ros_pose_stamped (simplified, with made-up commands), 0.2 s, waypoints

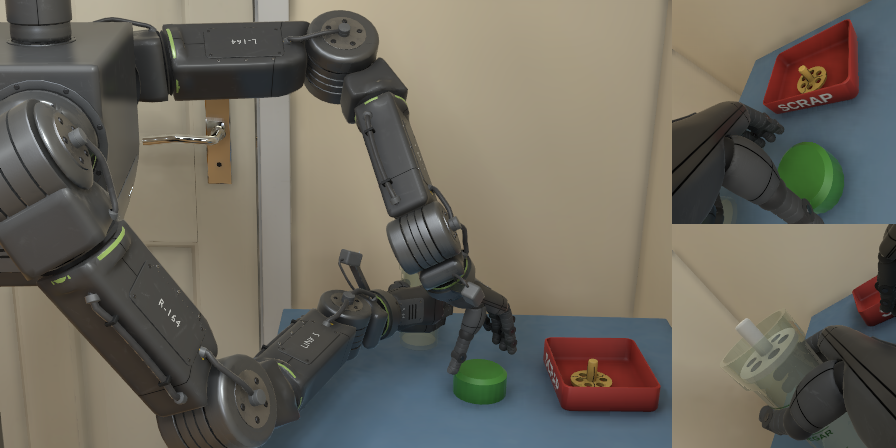R 494 242 897, 17 97 -16, 98 -17 1, 24, tips 13 17 103, 18 56 104, 3 52 104, -10 59 101, -20 67 92. L 547 75 871, 0 0 -100, -83 -56 0, 81, tips 12 10 103, 18 -88 104, 3 -88 105, -11 -89 102, -23 -86 87. Base. Camera 287 -1091 1466, 6 94 -34, 100 -6 1
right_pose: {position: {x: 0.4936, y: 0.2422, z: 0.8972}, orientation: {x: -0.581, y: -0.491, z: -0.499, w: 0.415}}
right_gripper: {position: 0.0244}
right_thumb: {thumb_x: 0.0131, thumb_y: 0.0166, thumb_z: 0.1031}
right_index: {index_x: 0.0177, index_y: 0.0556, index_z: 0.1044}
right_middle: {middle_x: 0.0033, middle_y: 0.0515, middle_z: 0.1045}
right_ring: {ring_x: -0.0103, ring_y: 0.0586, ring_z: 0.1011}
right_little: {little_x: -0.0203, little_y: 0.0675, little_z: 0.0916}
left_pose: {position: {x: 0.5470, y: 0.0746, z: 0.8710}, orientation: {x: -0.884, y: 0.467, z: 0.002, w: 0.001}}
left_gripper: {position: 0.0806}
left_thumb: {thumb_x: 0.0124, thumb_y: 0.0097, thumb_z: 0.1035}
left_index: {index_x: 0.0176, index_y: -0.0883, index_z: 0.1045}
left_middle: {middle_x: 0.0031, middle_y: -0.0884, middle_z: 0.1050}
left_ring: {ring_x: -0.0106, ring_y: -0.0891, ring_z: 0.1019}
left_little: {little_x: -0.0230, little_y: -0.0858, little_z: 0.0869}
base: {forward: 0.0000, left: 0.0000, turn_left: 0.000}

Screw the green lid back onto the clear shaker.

right_pose: {position: {x: 0.4939, y: 0.2414, z: 0.8927}, orientation: {x: -0.582, y: -0.490, z: -0.498, w: 0.416}}
right_gripper: {position: 0.0093}
right_thumb: {thumb_x: 0.0121, thumb_y: 0.0415, thumb_z: 0.0971}
right_index: {index_x: 0.0173, index_y: 0.0395, index_z: 0.0995}
right_middle: {middle_x: 0.0033, middle_y: 0.0465, middle_z: 0.1025}
right_ring: {ring_x: -0.0110, ring_y: 0.0535, ring_z: 0.0993}
right_little: {little_x: -0.0232, little_y: 0.0660, little_z: 0.0915}
left_pose: {position: {x: 0.5476, y: 0.0759, z: 0.8603}, orientation: {x: -0.885, y: 0.466, z: 0.000, w: 0.001}}
left_gripper: {position: 0.0712}
left_thumb: {thumb_x: 0.0124, thumb_y: 0.0007, thumb_z: 0.1045}
left_index: {index_x: 0.0176, index_y: -0.0778, index_z: 0.1055}
left_middle: {middle_x: 0.0031, middle_y: -0.0794, middle_z: 0.1050}
left_ring: {ring_x: -0.0106, ring_y: -0.0801, ring_z: 0.1019}
left_little: {little_x: -0.0230, little_y: -0.0783, little_z: 0.0904}
base: {forward: 0.0001, left: 0.0000, turn_left: 0.000}
